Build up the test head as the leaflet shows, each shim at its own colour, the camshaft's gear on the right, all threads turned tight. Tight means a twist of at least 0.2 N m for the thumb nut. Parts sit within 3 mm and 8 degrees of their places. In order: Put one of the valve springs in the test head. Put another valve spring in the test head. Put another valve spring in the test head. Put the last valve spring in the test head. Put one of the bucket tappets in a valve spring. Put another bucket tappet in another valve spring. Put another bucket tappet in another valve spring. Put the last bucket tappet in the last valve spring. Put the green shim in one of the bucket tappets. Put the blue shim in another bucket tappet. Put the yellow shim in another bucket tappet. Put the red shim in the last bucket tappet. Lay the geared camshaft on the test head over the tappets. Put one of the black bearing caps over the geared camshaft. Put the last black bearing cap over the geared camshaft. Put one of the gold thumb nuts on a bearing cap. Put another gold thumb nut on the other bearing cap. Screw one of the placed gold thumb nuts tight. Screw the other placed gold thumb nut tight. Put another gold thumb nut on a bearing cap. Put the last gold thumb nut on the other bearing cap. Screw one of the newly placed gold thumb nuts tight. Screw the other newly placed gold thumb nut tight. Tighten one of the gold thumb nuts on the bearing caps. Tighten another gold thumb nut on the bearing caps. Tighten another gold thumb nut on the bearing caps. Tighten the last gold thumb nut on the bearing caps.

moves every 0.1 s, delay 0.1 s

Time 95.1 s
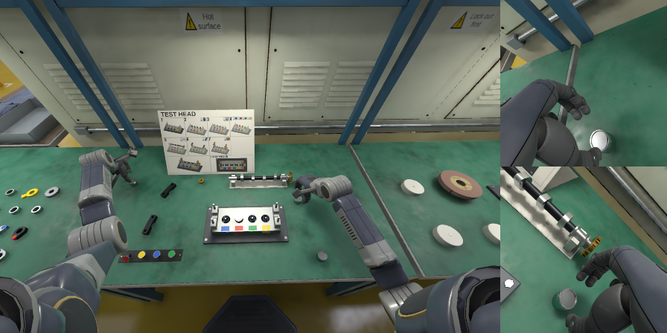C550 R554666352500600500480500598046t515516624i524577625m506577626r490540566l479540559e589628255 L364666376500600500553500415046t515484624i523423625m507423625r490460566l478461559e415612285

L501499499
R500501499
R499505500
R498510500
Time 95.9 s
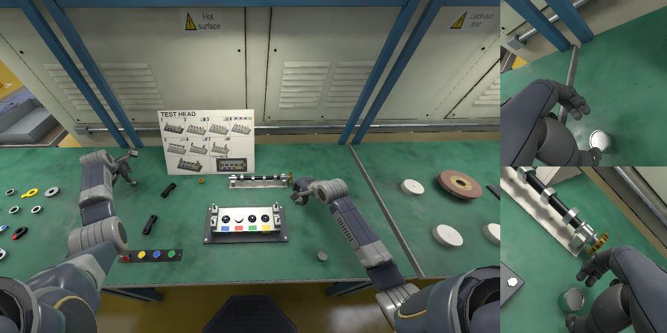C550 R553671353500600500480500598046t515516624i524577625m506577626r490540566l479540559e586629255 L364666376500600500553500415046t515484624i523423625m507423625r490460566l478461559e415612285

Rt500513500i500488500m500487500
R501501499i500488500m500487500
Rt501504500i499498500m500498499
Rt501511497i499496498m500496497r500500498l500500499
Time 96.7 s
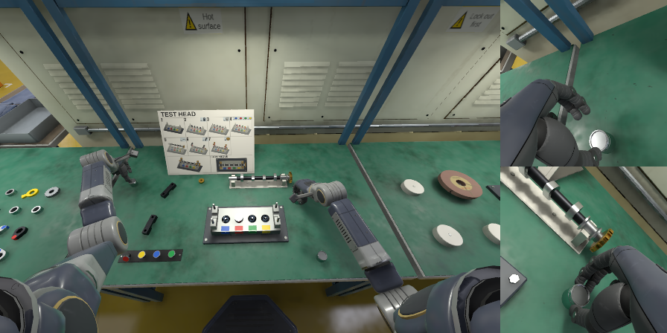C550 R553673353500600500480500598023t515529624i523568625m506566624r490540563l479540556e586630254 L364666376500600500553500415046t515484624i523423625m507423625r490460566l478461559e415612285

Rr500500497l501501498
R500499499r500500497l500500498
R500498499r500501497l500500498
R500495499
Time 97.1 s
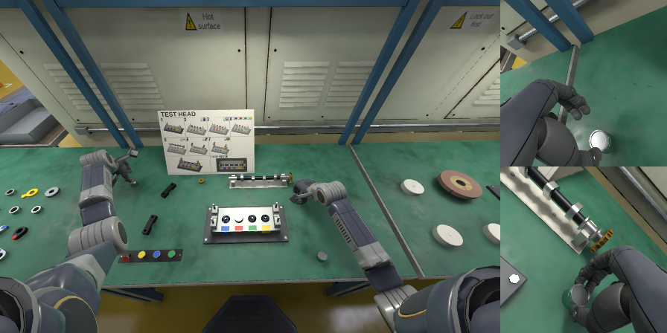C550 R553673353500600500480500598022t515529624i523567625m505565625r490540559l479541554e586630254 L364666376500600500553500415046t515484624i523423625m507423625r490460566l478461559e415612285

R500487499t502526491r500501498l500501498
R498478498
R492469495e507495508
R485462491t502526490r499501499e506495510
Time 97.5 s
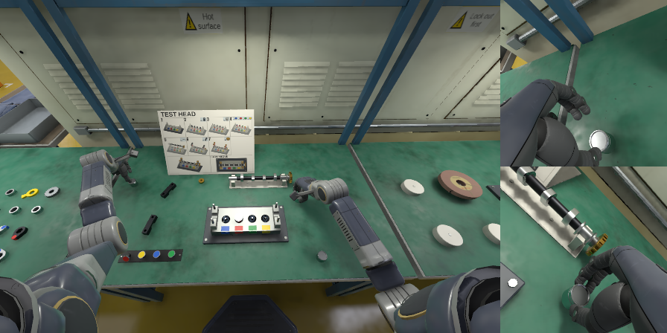C550 R552666352500600500480500598022t515529624i523567625m505565625r490541557l478542552e588628256 L364666376500600500553500415046t515484624i523423625m507423625r490460566l478461559e415612285

R477461487e503496512
R472462485e501496515
R469465483r500502499l500500499e500496518
R467468482e498495521
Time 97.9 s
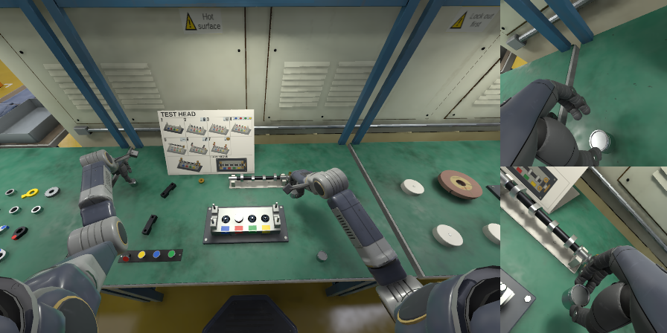C550 R543652348500600500480500598022t515529624i523567625m505565625r490542556l478542551e588627260 L364666376500600500553500415046t515484624i523423625m507423625r490460566l478461559e415612285

R464471481e495495524
R463475480e492494526
R460481479e489495526
R460486479e485496525
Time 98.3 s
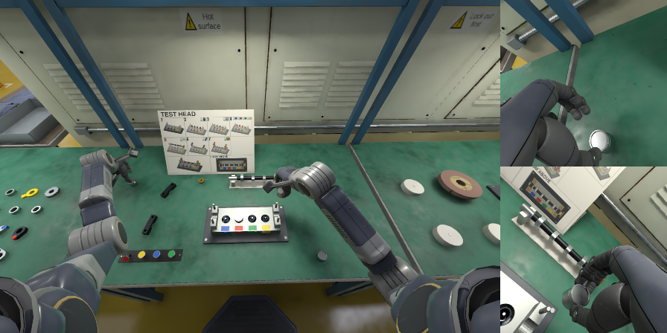C550 R528639340500600500480500598022t514529624i523567625m505565625r490543556l478542551e586625269 L364666376500600500553500415046t515484624i523423625m507423625r490460566l478461559e415612285

R462495480e483498519
R467505482e484501511
R473516485 L501499499
R478525487
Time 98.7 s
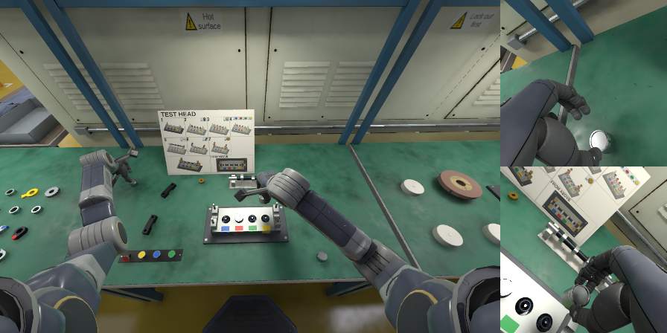C550 R510638331501600500480500598022t514529624i523567625m505565625r490543556l478542551e578625277 L364666376500600500553500415046t515484624i523423625m507423625r490460566l478461559e416612285

R484533490
R490538494e497510479
R496533496e500507482
R499523498
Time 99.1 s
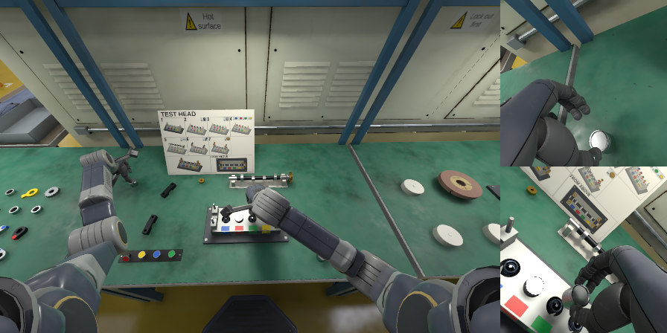C550 R503653327501600500480500598022t514529624i523567625m505565625r490543556l478542551e576630269 L364666376500600500553500415046t515484624i523423625m507423625r490460566l478461559e416612285

R501512499
hold
hold
hold
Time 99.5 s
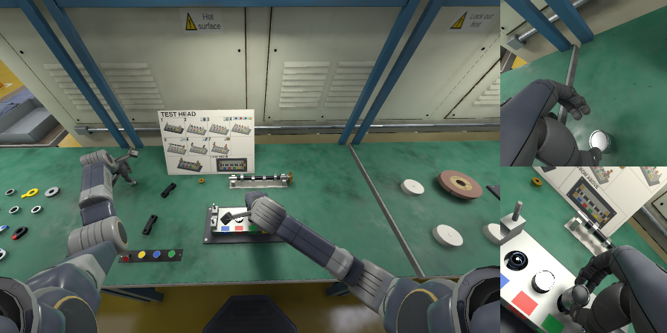C550 R503657327500600500480500598022t514529624i523567625m505565625r490543556l478542551e576630267 L364666376500600500553500415046t515484624i523423625m507423625r490460566l478461559e415612285

hold
hold
R502499499
Rt501526490
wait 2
R501500498
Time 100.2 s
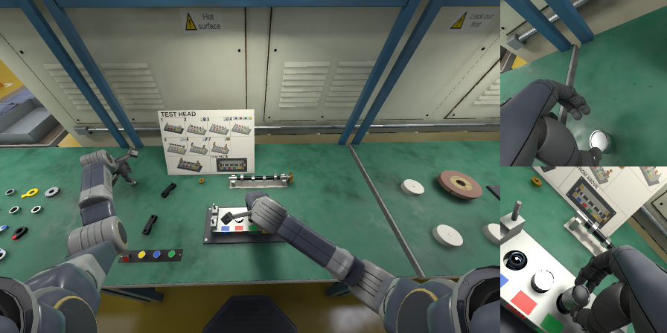C550 R504657327500600500480500598022t513529624i523567625m505565625r490543556l478542551e576630267 L364666376500600500553500415046t515484624i523423625m507423625r490460566l478461559e415612285

R501502497
R501504497
R501505498
R502505499
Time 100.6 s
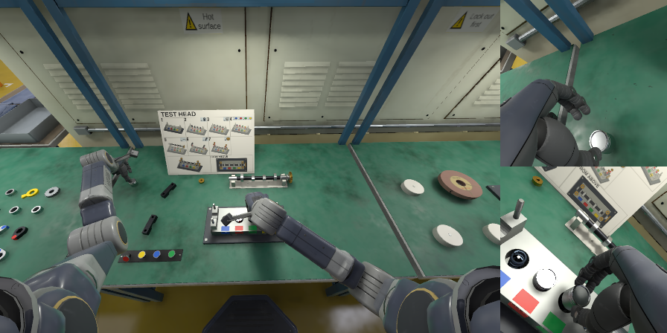C550 R503659327500600500480500598022t513529624i523567625m505565625r490543556l478542551e576631265 L364666376500600500553500415046t515484624i523423625m507423625r490460566l478461559e415612285

R502505500
R501505499
R500505499t504526490
R501505499
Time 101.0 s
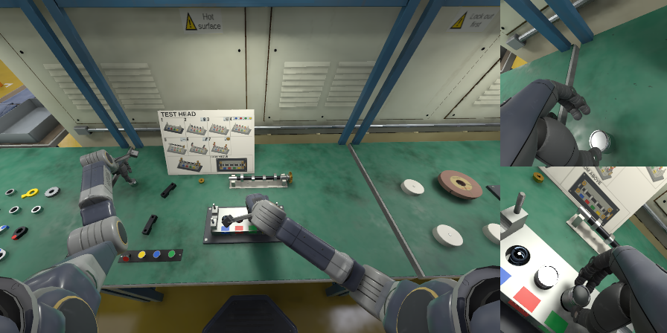C550 R504661327500600500480500598022t513529624i523566625m505565625r490543556l478542551e576631264 L364666376500600500553500415046t515484624i523423625m507423625r490460566l478461559e415612285

R501506499i498487496
R501506499
R501504499
hold
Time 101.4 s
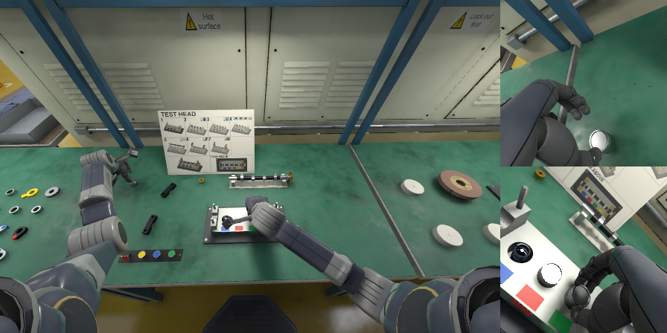C550 R504664327500600500480500598022t513529624i523566625m505565625r490543556l478542551e575632262 L364666376500600500553500415046t515484624i523423625m507423625r490460566l478461559e415612285

hold
hold
Rt503520493i499489497m501490496 L502504496
Rt501507498i500496499m500497499 L503510493
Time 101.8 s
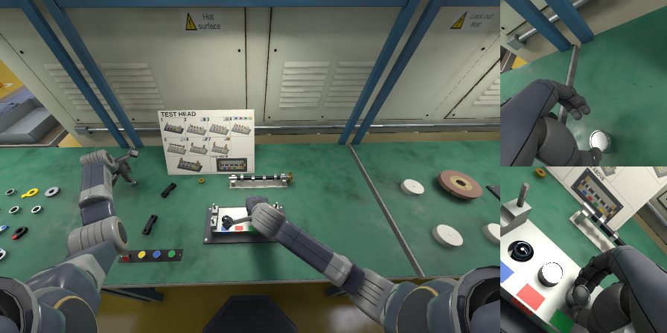C550 R504664327500600500480500598022t513529624i523566625m505565625r490543556l478542551e575632262 L364666376500600500553500415046t515484624i523423625m507423625r490460566l478461559e415612285

Rt500499500i500501500m500501500 L503512494
Rt500498500i499502500m499502500 L502511496
Rt500498500i499503500m500503500 L502510498
R501498499t500500499i500501500m500501500 L502508499t500496500i500503500m500503500
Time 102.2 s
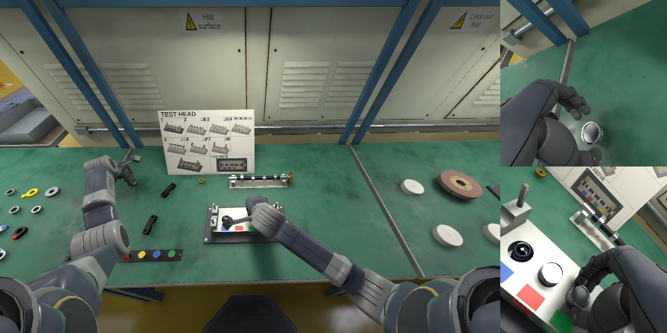C550 R504664327500600500480500598027t513526624i523568625m505567625r490543556l478542551e575632262 L365672374500600500553500415046t515484624i523423625m507423625r490460566l478461559e416614284

R502488499500497500500t500494500i500505500m500505500r500499501l500500501 L501503499t500488500i500511500m500511500
R503477498500494500500t501491500i500508500m500509500r500498504l500499503 Li500511500m500511500
R509468495500491500500t502492501m501508500l501497504e513492511 Lt500493500
R516463491500487500500r500498506l500499504e520491508 Lt501495499i500502499m499502499r500500499
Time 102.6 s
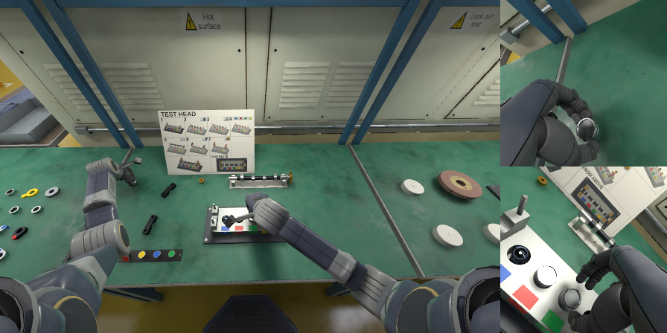C550 R505655326500600500472500596043t514518624i523576625m505576625r490542559l478540553e578630265 L365674374500600500553500415027t515474624i524433625m507433625r490460566l478461559e417613284

R527466486500484500500r500499504l500500502e527491495 Lt502484495i499507498m499506497r500500497l501500498
R535474482500483500500r500500504l501500502e536488484 Lt503474491i499512497m499510496
R543483479500483500500r500500502l501500502e553476479 Lt503474491i498513496m500511496r500500497l501500497
R548492475499482500500r500500502e560467469 Lt502474491i498516495m500513495r500500497
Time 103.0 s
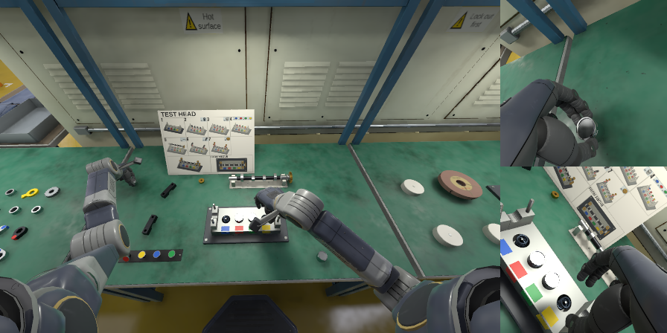C550 R519643320500600501449499586046t515516624i523577625m506577625r490541564l479540557e595624260 L365674374500600500553500415023t515471623i524432625m506434624r490460563l479460557e417613284

R551501473499481500500r500500502l500500502 Ll501500498
R550506474499481500500 Lr500500497l500500498
R549511474499481500500 L501497499l500500498
R548515475499481500500l500500501 L501495499
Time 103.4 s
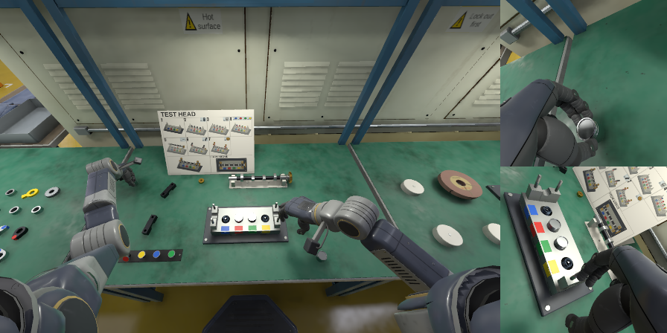C550 R537644310500600501429500571046t515516624i523577625m506577625r490541566l478540558e611611244 L365673374500600500553500415023t515472624i524433625m506434624r490460560l479460555e416613284

R547520477500481501500e528442467 L503489498t503473490m499512496r500499498l500499498
R544523478500482501500e524440482 L507484497500501500500
R541528480500482500500e512463488 L520482493500503500500
R535531482500483500500e501490489 L533482489500504500500r499499499l500499498
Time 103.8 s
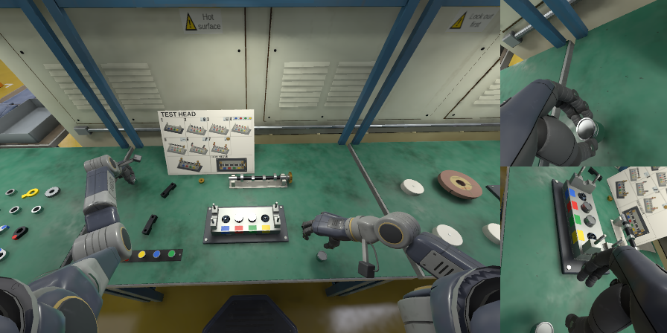C550 R557654301500600500413500549046t515516624i523577625m506577625r490541566l478540559e624587229 L367668374500600500552500415023t515471624i524433625m505434625r490459558l479459552e417615283

R523529487500486500500 L543483485500505500500e516523478
R512523492500489500500 L547482484500505500500
R504513496 L549484483500506499500r500499499
R501505499 L550485484499506499500
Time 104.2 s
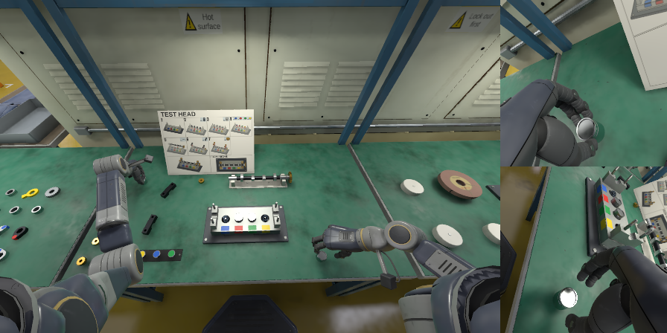C550 R566665296500600500405499532046t515516624i523577625m506577625r490541566l478540559e623587226 L389660367500600501544501410022t515471624i524433625m505435625r490458557l478459551e426627272

L551486483499506500500
L551486483500506500500
L551487483500506499500
L550488483499506499500
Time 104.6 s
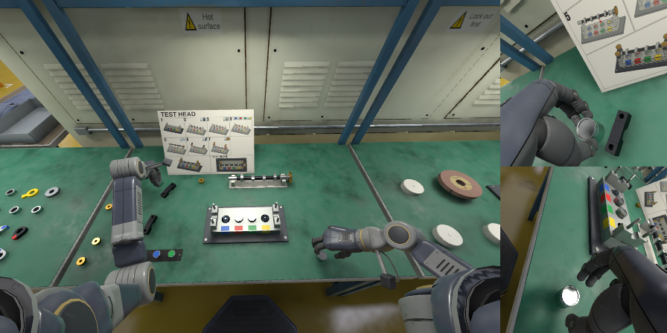C550 R566666296500600500405500532046t515516624i523577625m506577625r490541566l478540559e623587227 L411654360500600501537501407022t515471624i524433625m505435625r490458556l478459551e434632264

L550488483499506500500
L550489483500506500500
L551489483500506499500
L551490483500506499500
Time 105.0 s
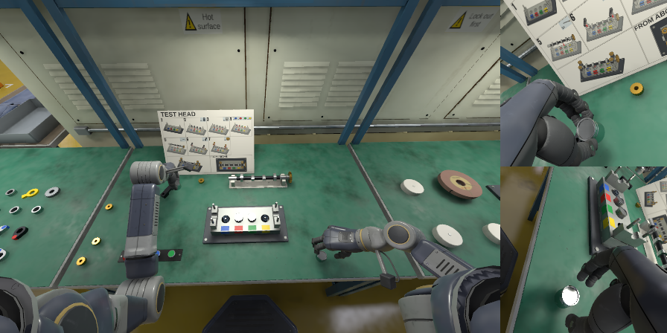C550 R566666297500600500405500532046t515516624i523577625m506577625r490541566l478540559e623587227 L433650353500600501528501404022t515471624i524433625m505435625r490458556l478459551e439635259

L550490483499506500500
L550491483499505500500
L550492483500505499500
L551493483500506499500
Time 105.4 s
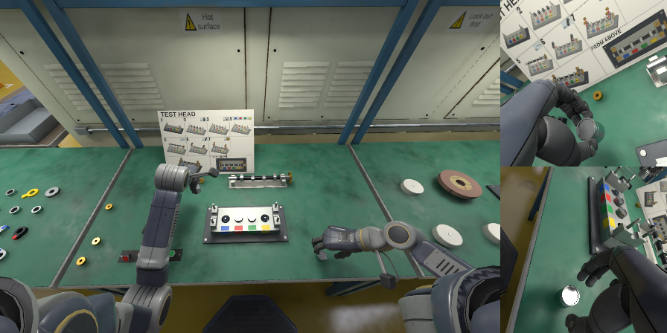C550 R566666297500600500405500532046t515516624i523577625m506577625r490541566l478540559e623587227 L455646346500600500520500402022t515471624i524433625m505435625r490458556l478459551e443636256

L551494483500506500500
L550495483500506500500e502499507
L550496483500506500500
L550497483500506500500
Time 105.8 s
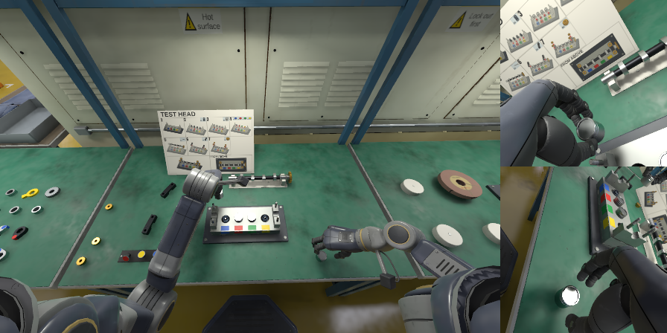C550 R566666297500600500405500532046t515516624i523577625m506577625r490541566l478540559e623587227 L475644341500600501513501401022t515471624i524433625m505435625r490458556l478459551e444635257

L551499483500506499500
L550502483499505499500
L550506483499506500500
R499499499 L548511483500506500500
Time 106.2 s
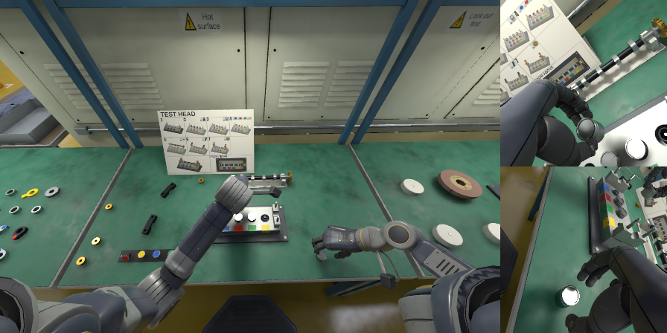C550 R566666297500600500405500532046t515516624i523577625m506577625r490541566l478540559e623587227 L497644334500600500504500400022t515471624i524433625m505435625r490458556l478459551e447634262

L540517486500505499500
L532522489500504499500
L520523492500504499500
L509521495500503500500
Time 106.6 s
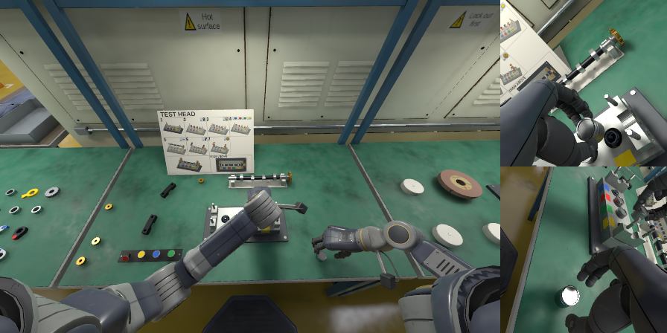C550 R566665297500600500405500532046t515516624i523577625m506577625r490541566l478540559e623587227 L515654328500600500496500400022t515471624i524433625m505435625r490458556l478459551e451634264

L502513498
hold
hold
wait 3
R498499499
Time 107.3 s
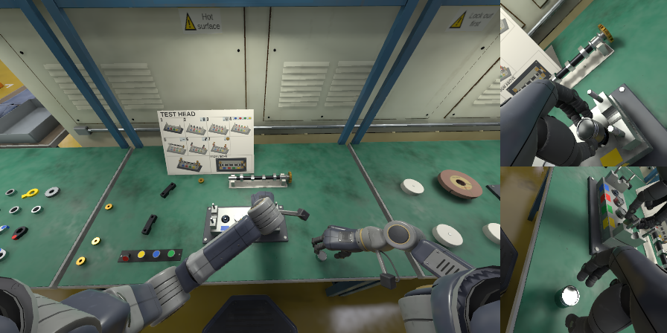C550 R566665297500600500405500532046t515516624i523577625m506577625r490541566l478540559e623587227 L515657328500600500495500400022t515471624i524433625m505435625r490458556l478459551e451634263

hold
R498500499
hold
hold
R499499499
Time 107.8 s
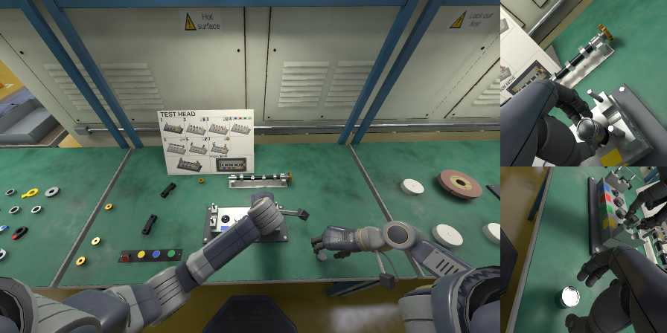C550 R565666297500600500405500532046t515516624i523577625m506577625r490541566l478540559e623587227 L515657328500600500495500400022t515471624i524433625m505435625r490458556l478459551e451634263

L498501498
L498503498501501499500
L499505498t502474490i497516495m501512495r500499499
L499505499
L499505499
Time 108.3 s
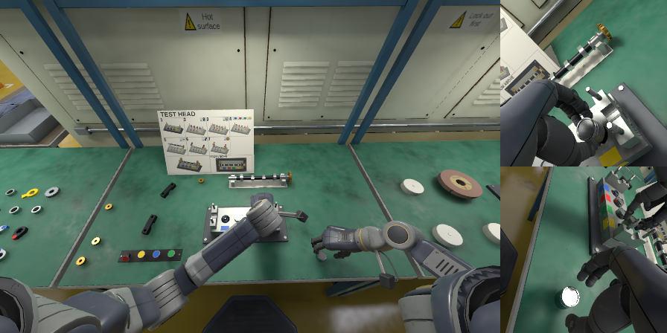C550 R565665297500600500405500532046t515516624i523577625m506577625r490541566l478540559e623587227 L515659328500600501494501400023t514472624i523433625m506434625r490457556l478459551e450635261

L499505499m500511496
L499505499
L499505499
L499505499
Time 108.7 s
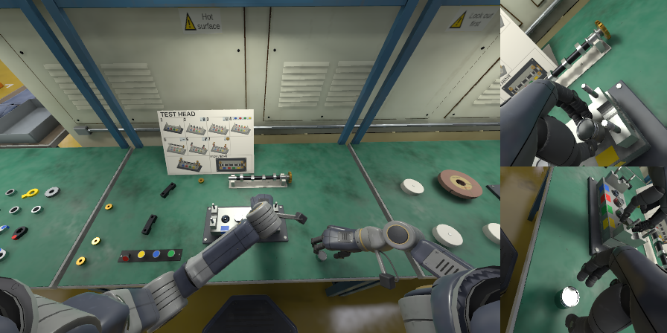C550 R565666297500600500405500532046t515516624i523577625m506577625r490541566l478540559e623587227 L515661328500600501494501400023t513472624i523434625m507434625r490457556l478459551e450635260

L499507499
L499499499500500500500
L500498499t505472490i499513496m499510496
hold
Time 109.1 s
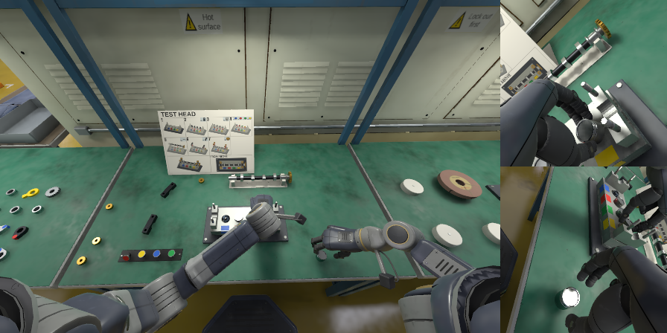C550 R565666297500600500405500532046t515516624i523577625m506577625r490541566l478540559e623587227 L515661328501600501494501400023t512472624i523435625m507435625r490457556l478459551e450635260

hold
hold
hold
L499500500499500500500
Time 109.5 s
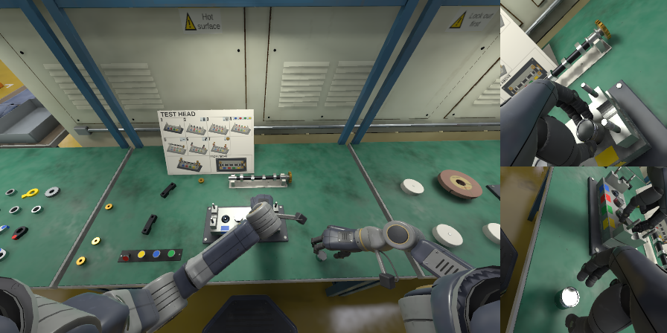C550 R565665297500600500405500532046t515516624i523577625m506577625r490541566l478540559e623587227 L515661328500600501494501400023t512472624i524435625m507435625r490457556l478459551e450635260

L499500501498499501500
L498500500t507472490i497514496m500511496
L497500498
L497500497
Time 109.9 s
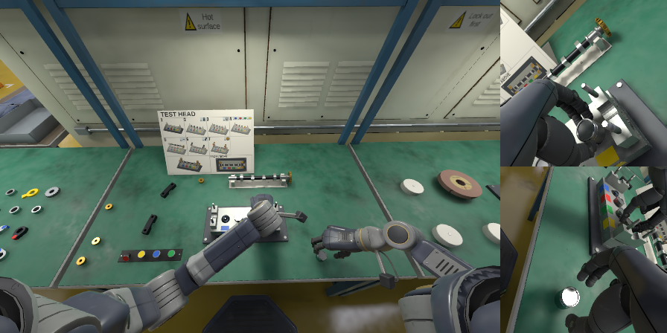C550 R565666297500600500405500532046t515516624i523577625m506577625r490541566l478540559e623587227 L515661328499600499495499400023t514472624i523434625m507435625r490457556l478459551e450635261

L499499497
L501499496
L502500496
L502500497t502473490i498517494
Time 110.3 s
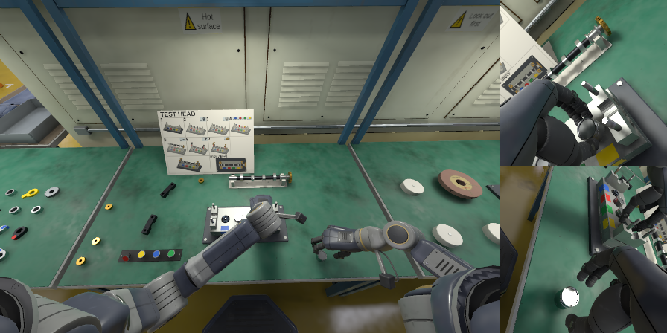C550 R565666297500600500405500532046t515516624i523577625m506577625r490541566l478540559e623587227 L515661327499600499495499400023t516471624i523433626m507434625r490457556l478459551e450635260

L503500498
L502501500
L501501501
L499500501
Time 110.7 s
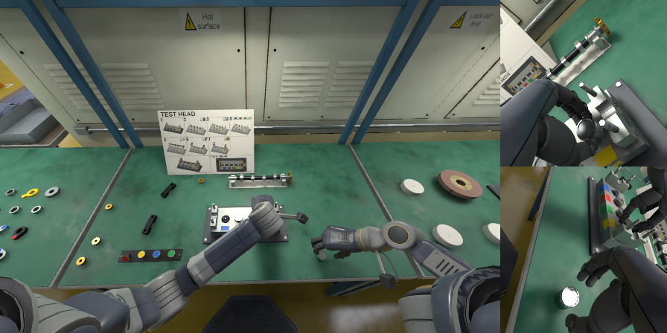C550 R565665297500600500405500532046t515516624i523577625m506577625r490541566l478540559e623587227 L516662327499600499495499400023t514472624i522433625m507434625r490457556l478459551e451635261

L498499501
hold
hold
hold
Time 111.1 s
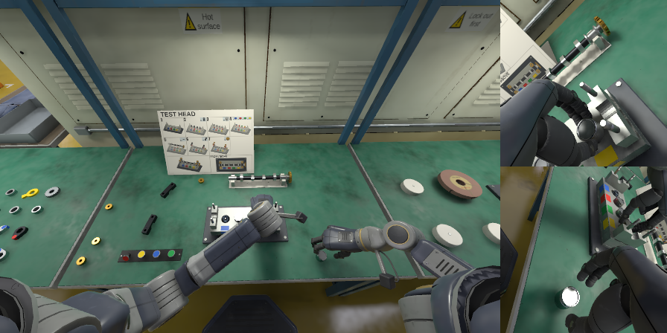C550 R565665297500600500405500532046t515516624i523577625m506577625r490541566l478540559e623587227 L515662328499600499495499400023t514472624i522434625m507434625r490457556l478459551e451635261

L499501500
L499504499
L500505498i499515495
L500503498
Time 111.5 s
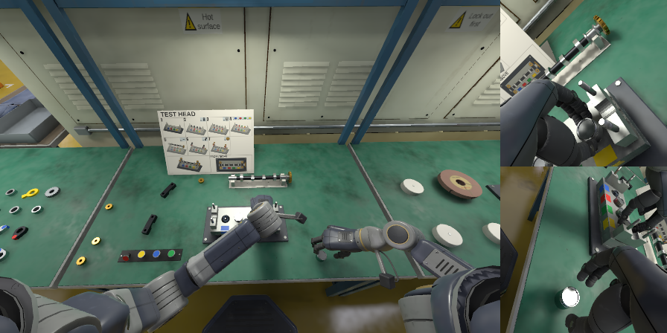C550 R565665297500600500405500532046t515516624i523577625m506577625r490541566l478540559e623587227 L515663328499600499495499400023t514472624i522434625m507434625r490457556l478459551e450635261

hold
hold
R498505498 Lt503479494i498512497m499509497
R496510497 Lt501493498i499504499m500503499
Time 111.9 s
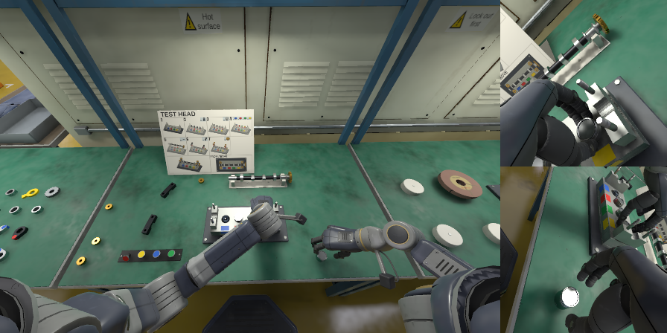C550 R565666296500600500405500532046t515516624i523577625m506577625r490541566l478540559e623588227 L515664328499600499495499400023t514472624i523434625m507434625r490457556l478459551e450635260

R496512498 L499500499500501500500t500501500i500499500m500499500
R498512499 Lt500502500i500498500m500498500
R499511499 Lt500503500i500497500m500497500
R499508499t500504500i500497500m500496500 L499497499t501500500i500499500m500499500
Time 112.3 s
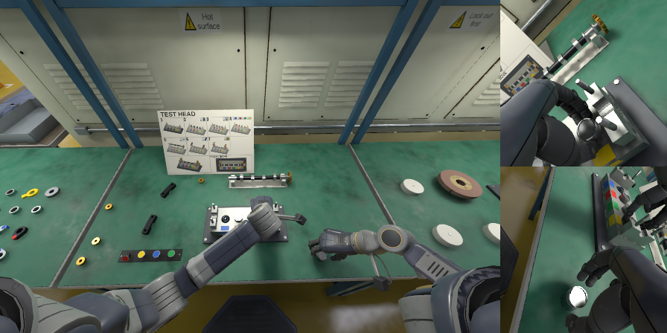C550 R564671296500600500405500532046t515516624i523577625m506577625r490541566l478540559e622590227 L515664327499600499494499400028t514475624i523431625m507432625r490457556l478459551e450635260

R499504499t500512500i500489500m500489500 L498488499t501505500i500496500m500496500r500501501l500501501
Rt500512500i501489500m500489500 L496478499500501499500t501504500i500498500m500497500r500501502l501503503
Rt500504500i500495500m500497500 L487472498500503499500r500502506l500501504
Rt501507498i500498499m500497499r500500499 L477470497500505500500t500501500r500501504l500501503
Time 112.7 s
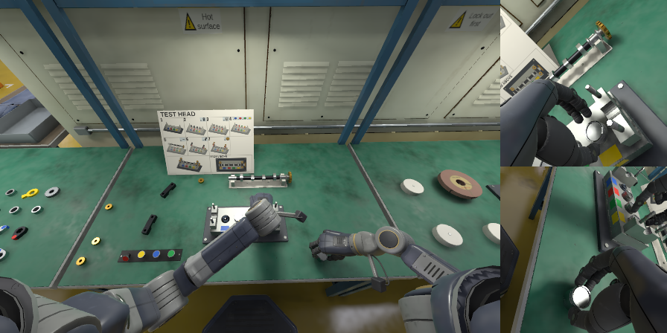C550 R564673296500600500405500532027t515526625i524567625m506568625r490541566l478540559e621592227 L513656327500600499492499400036t515479624i523428625m507428625r490459559l478461553e450635260

Rt502518495i499493498m500492497r500500497l501500498 L465473495500506500500l501500506
Rt503527490i498488496m500487495 L455477493500507500500r500502503
Rt502522492i498489497r500500497l501500497 L449483490500507500500r500502503
Rt501516495i499491498m500491497r500500497 L448488488500507500500r500501503
